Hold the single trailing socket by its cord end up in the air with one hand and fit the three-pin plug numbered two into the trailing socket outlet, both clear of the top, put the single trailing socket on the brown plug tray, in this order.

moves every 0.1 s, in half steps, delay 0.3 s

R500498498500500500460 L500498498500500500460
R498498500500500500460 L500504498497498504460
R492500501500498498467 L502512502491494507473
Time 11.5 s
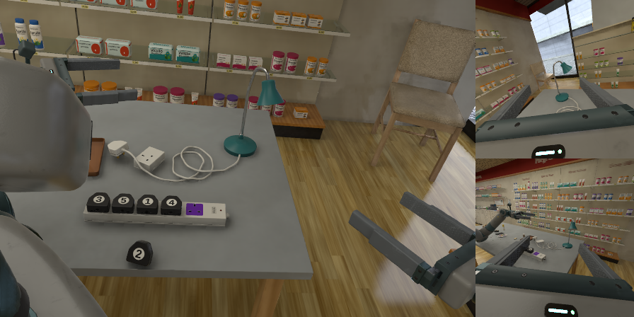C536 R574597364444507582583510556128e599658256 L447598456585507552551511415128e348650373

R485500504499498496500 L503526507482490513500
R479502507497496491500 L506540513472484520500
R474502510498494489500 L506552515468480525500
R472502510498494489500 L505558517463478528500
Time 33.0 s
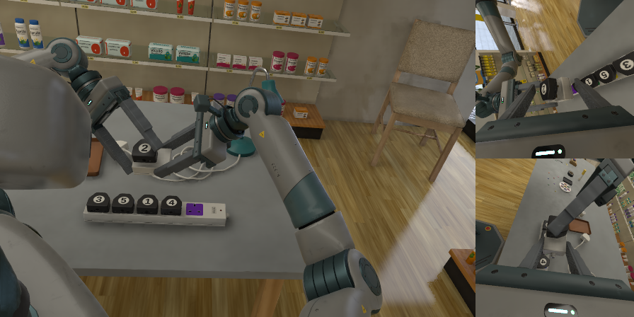C536 R474626415428568516495473596055e559620338 L467623410571558460445581520102e349611399

R499500496477502527500 L515494508499460467500
R499498496480502523500 L513494508497462471500
R499500496483500519500 L511494506496466477500
R501498496487500516500 L508494503497472483500
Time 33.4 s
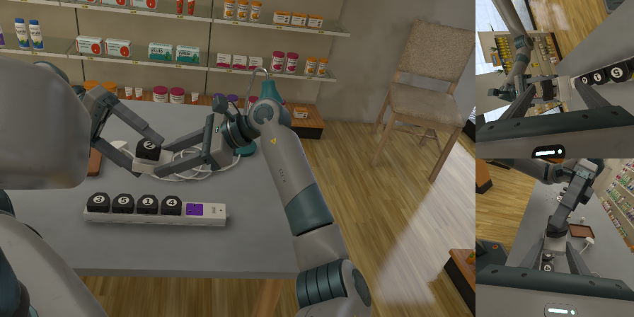C536 R474627415418556508500486599055e557626338 L470623412587542475460591513102e346630388

R500498498492500513500 L506496503498480488474
R500498498 L502498500499488492500
L500502500499494496460
L498508498500498498460
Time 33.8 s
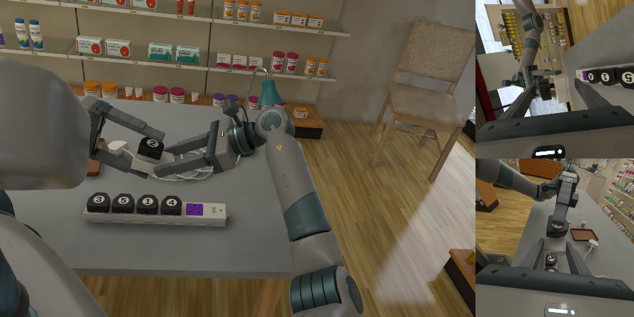C536 R473627414412547503501496600055e555629337 L472622414595530492471596504102e346642377

L496512497500498500460
L496514497500500500460
L496518497500500500460
L496518497500500500460
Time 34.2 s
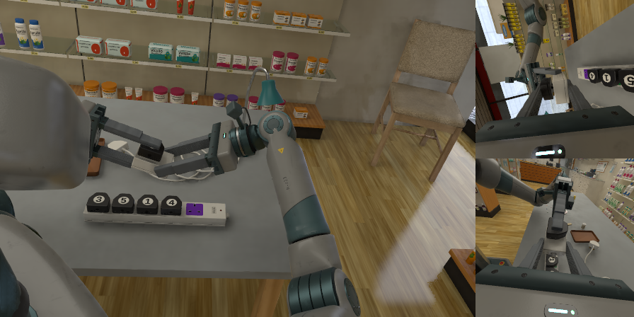C536 R474627415410544502501498600055e554630337 L472623414596526497474597502055e345645374

L494520497500498502460
L496516497500498502460
L496514497
hold
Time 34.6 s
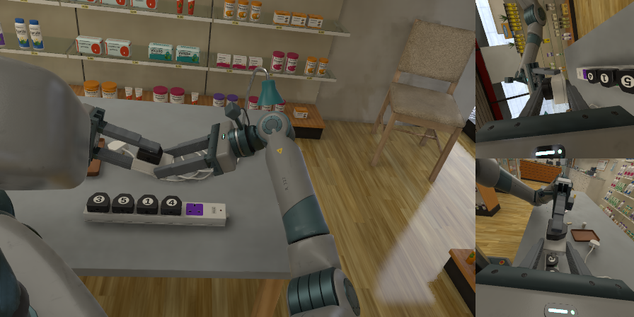C536 R473628415411546502501498600055e554630337 L472624414597525497475597502051e346647372

hold
hold
L500500498e493482507
L502492498499500506540
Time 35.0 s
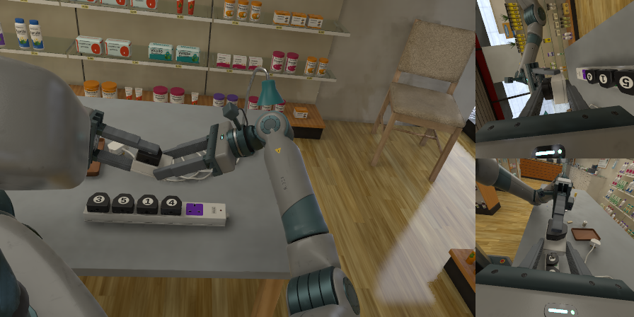C536 R473629415412547502501498600055e554630337 L471625414597524497476597502051e346649371

L505486497499500506540
L504482499499498504539
R499498504505502497500 L501484504497492504500
R498498512512504490500 L496490514491484505500
R497496520519508483500 L490494525485474506500
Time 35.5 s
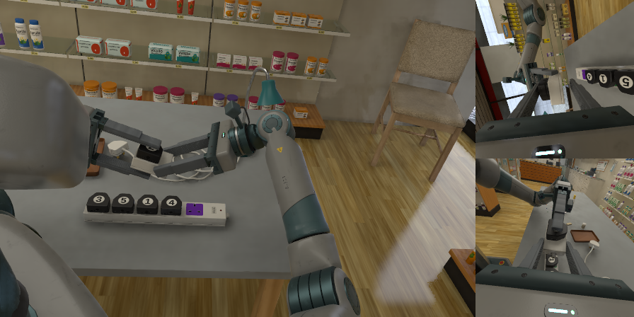C536 R473627415411545502501498600055e554630337 L471625414597525496475597502091e345646372

R496496526526510478500 L487496532479466507500
R497494530530512477500 L486500536473462506500
R495496534532514475500 L484500538471462505500
R495494534532514475500 L484502538469462505500
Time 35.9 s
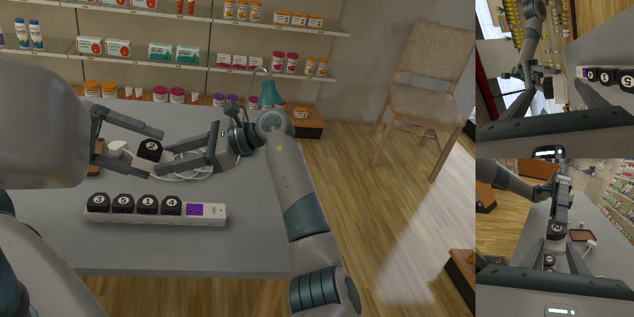C536 R473627417413549507504492600055e555628338 L471623417596528504472596494102e343642372

R495494534532514475500e501484506 L484502538469462505500
R495494534532512475500 L484504538467462505500
R495494534532512475500 L484504538465464502500e492468513
R495494534532514475500 L484506538465464502500
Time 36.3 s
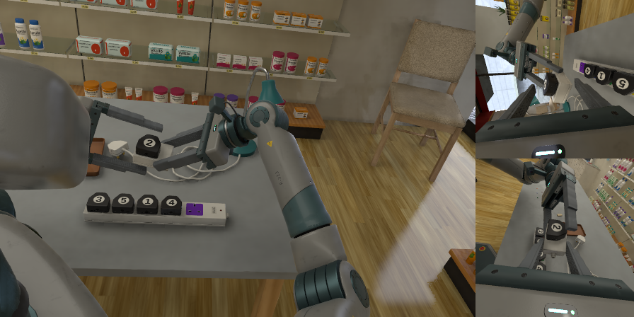C536 R473627422420557520508477597055e557625338 L469624422593533516472593476102e341639372

R495494532532514475500 L486506538464466500500
R495494532532514475500 L486508536464468500500
R495494532532512475500 L486508536462470500500
R495494530530512477500 L489508533464474500500
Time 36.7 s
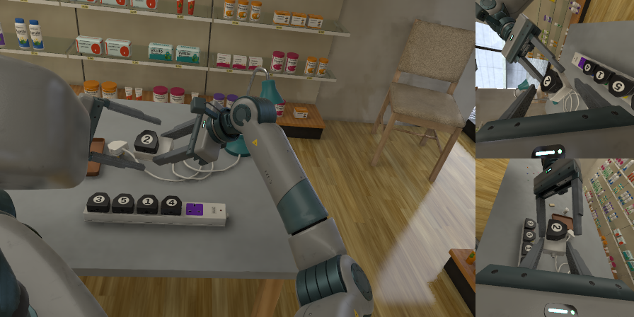C536 R472626427431563535510460591055e557623339 L466625429588539527476586454102e340635374

R494494525526510480500 L489506529468476499478
R495496519521508483500 L493506521474482500500
R496496514514506488500 L494504513482486499500
R499496506509504493500 L497502508
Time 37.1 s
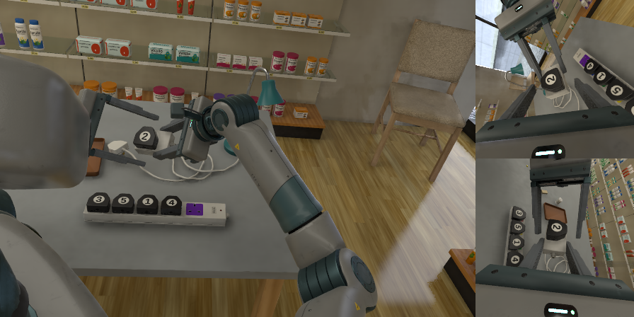C536 R471626433444564552509442581055e557620339 L464627435583546533486573433099e340630378

R500496502505502497500
L500498500498498500500
R500496498 L500496498500500500460
L500496498500500500460
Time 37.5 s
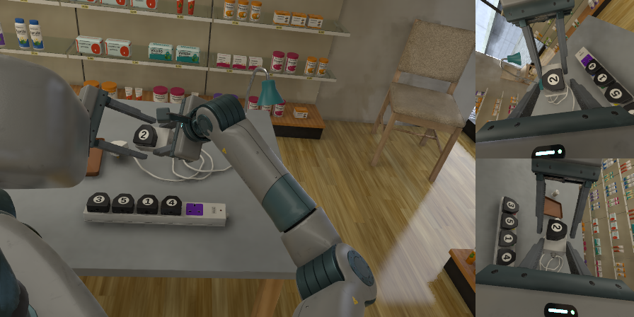C536 R470626436450564559508436576055e557619340 L463628438580549534492566425080e340629379

L499496496500500500460
L501498496500500500460
L501498496500500500490
L501498496500500500490
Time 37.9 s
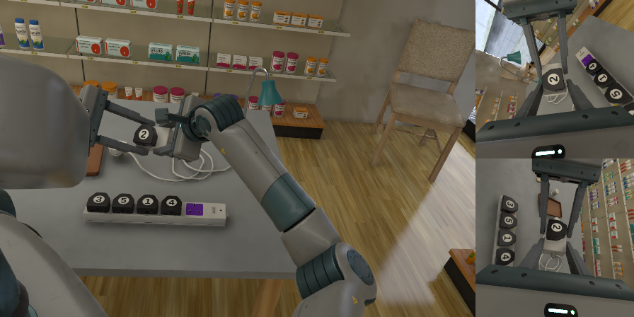C536 R470626436451564559507435576055e557618340 L463628438580549534492565425054e340629380

L501498496500500500490
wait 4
R500496498502500500522
hold
hold
hold
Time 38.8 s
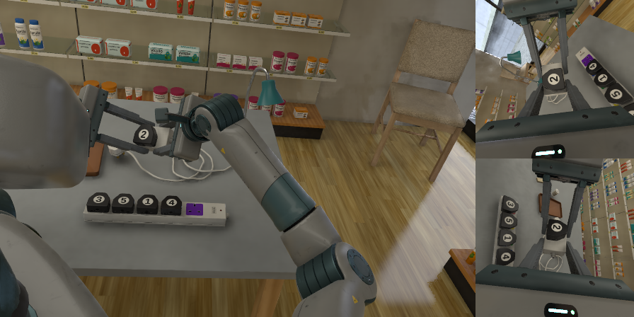C536 R470626436451564559507435576056e557618340 L463628438580549534492565425054e340629380

R506492489
R518476477
R531460460 L494496501498494500500
R542446450 L484498510494484497500
R541448450 L475500518489472494500
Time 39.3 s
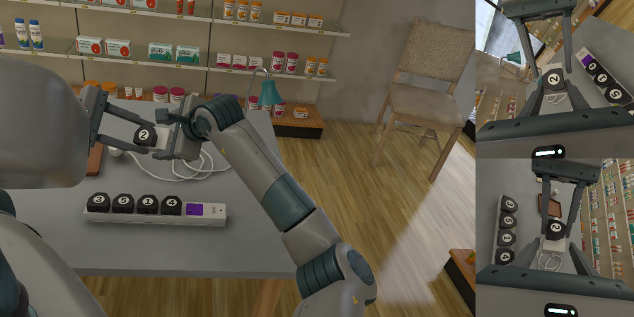C536 R471625436450563559507435576077e558618340 L463628438580549534492565424054e340629380

R531460460 L465502527485462492500e495516481
R518474477 L459504530481456491500e497516483
R510486487 L454506533480454489500e500514486
L454506533480452489500
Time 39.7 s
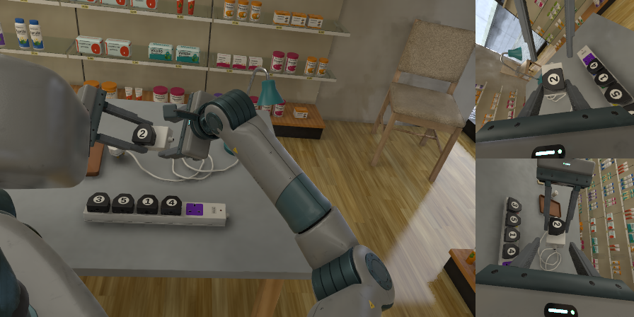C536 R476619430451563560507435575077e563616337 L462628440578549538498563423054e340630379

R505496495 L454506533480452489500
L454506531482452489500
L452506531482452489500
R503498496 L452508531479450491500
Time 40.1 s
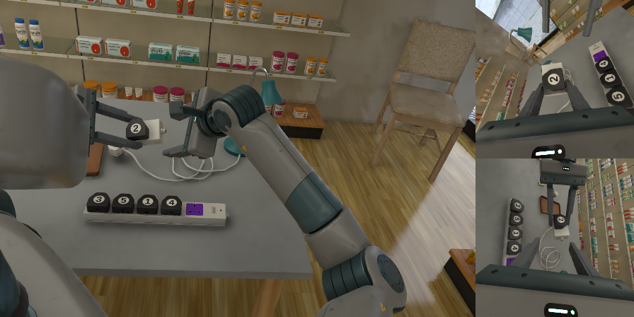C536 R478616427450563559507435576077e566614336 L454629446569550552523553418054e340633376

R503498496 L451508531479450491500
L453506529479450491500
R503496496 L451508527482452489500e506492515
L451510525482452489500
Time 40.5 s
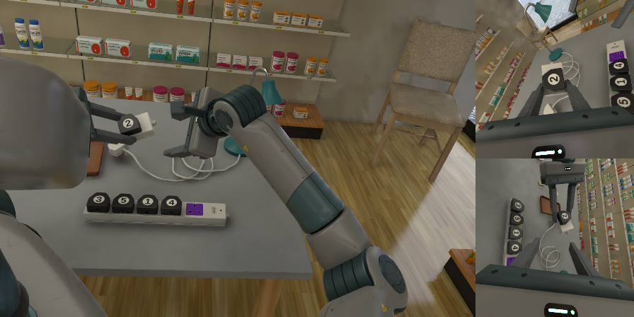C536 R479616427450563559507435576077e566614336 L447631451557553563547542422054e341635377

L450512520482452489500
L448514518479452491500
L449516514479452491500
L449518512479450491500
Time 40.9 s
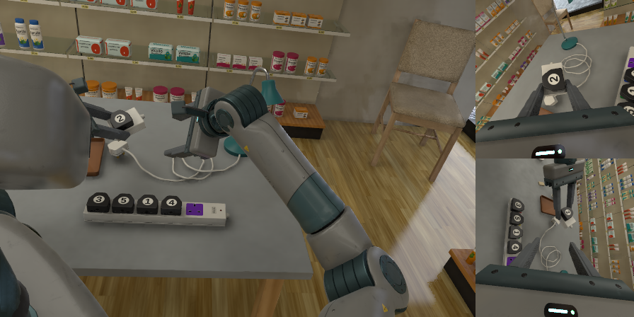C536 R479616427450563559507435576077e566614336 L440633455545557569565532431054e342634379

L450520510481450491500
L448522508482450489500
L448522506482452489500e503484517
R501498496 L448522506482452489500
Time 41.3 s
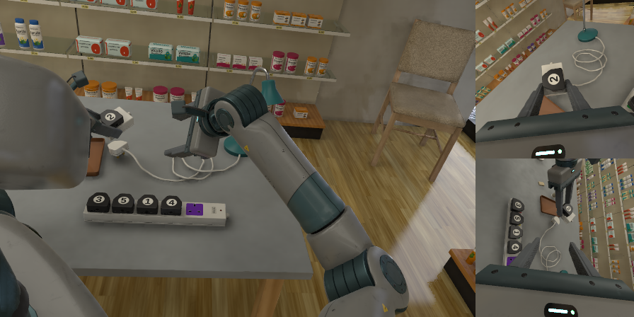C536 R479616427450563559507435576077e566614336 L433636458529563572582521448054e344633382

L449522504479452491500
L449524502479450491500
L449524502479450491500
L451528502481452491500
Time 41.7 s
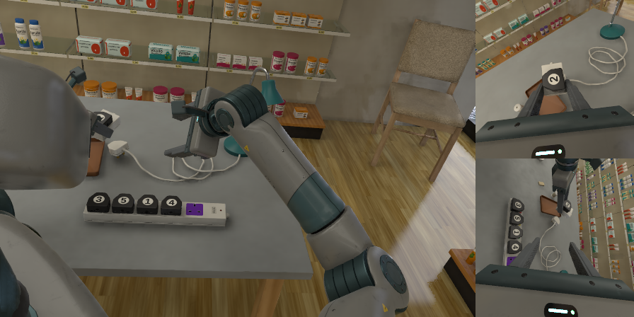C536 R479616427450563559507435576077e566614336 L424640460513570570596510472054e345630386

L451534502481452491500
L455544501483456491500
L465558501487466492500
L478562498491478494500
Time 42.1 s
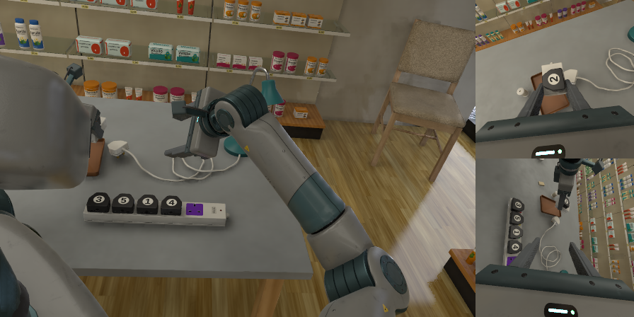C536 R479616427450563559507435576077e566614336 L417644461500577564600504494054e346628388

L488558498496488497500
L494544497e496510487
hold
hold
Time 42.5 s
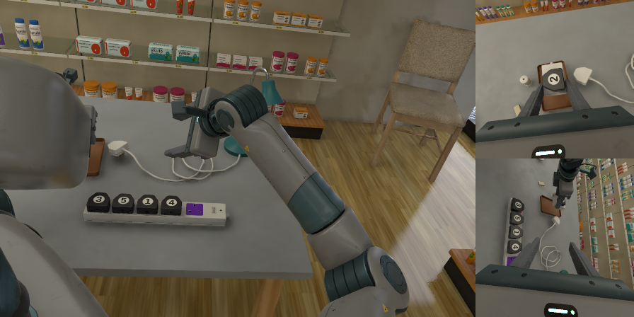C536 R479616427450563559507435576077e566614336 L411652462492582557599500515054e347630388

hold
L501498496
hold
hold
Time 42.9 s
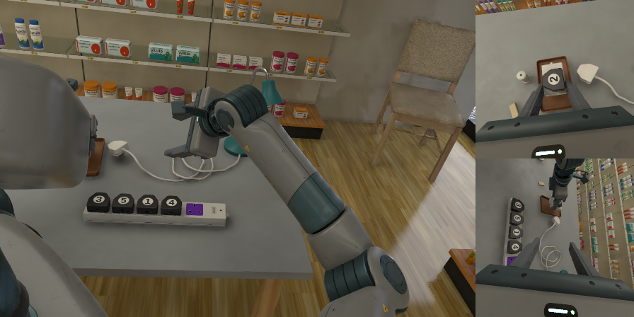C536 R479616427450563559507435576077e567614336 L410658462491582556599500517054e346631386

L500512498
L500528498500498502500
L498540498
L498542498502498502500
L500534498
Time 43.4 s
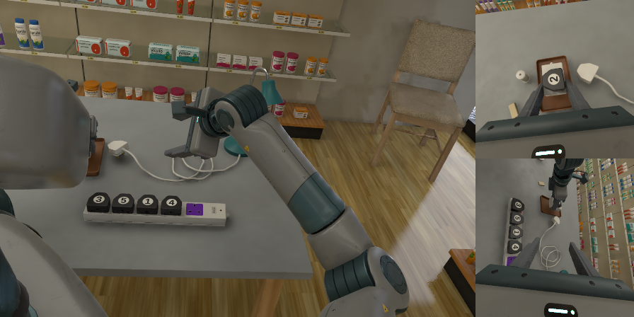C536 R479616427450563559507435576077e566614336 L410660462490582556599500517054e346631386

L501526496
hold
hold
hold
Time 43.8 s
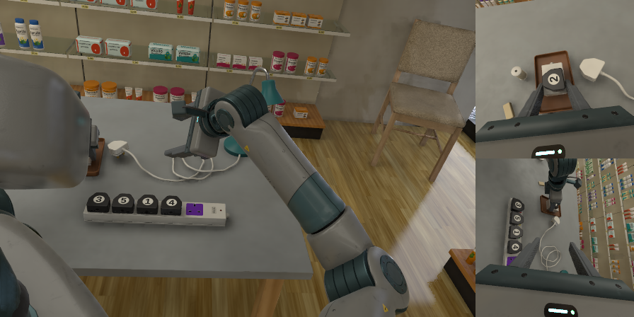C536 R479616427450563559507435576077e566614336 L410666462489582556598501518054e346633385

R500498498
hold
hold
L500498498
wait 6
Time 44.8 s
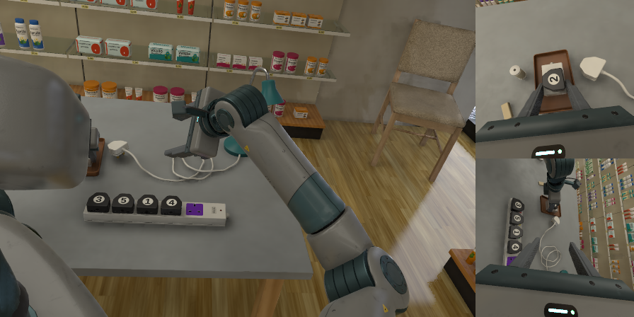C536 R479616427450563559507435576077e566614336 L410667462489582556598501518054e346634384

hold
L500498498500500500510
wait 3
L501492496
L501478492
L502458486
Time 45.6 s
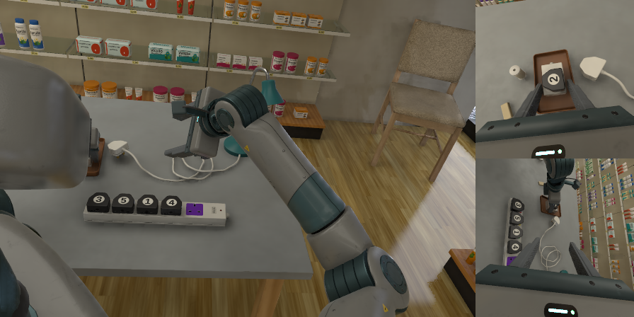C536 R479616427450563559507435576077e566614336 L410667462489582556598501518064e346634384

L504428478e501468520
L504404472e494440527
L505388466e493426533
L506386462e493416533
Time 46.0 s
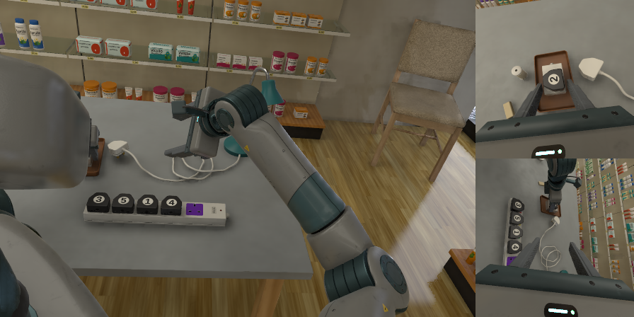C536 R479616427450563559507435576077e566614336 L410664461489582556598501518064e346633385

L506396464e495428530
L505414470e502442527
L503444480e505468519
L502470488
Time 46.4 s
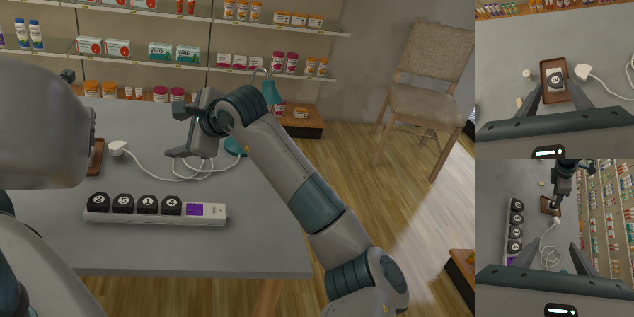C536 R479616427450563559507435576077e566614336 L411648456489582556598501518064e345624389

L501488494
hold
hold
hold
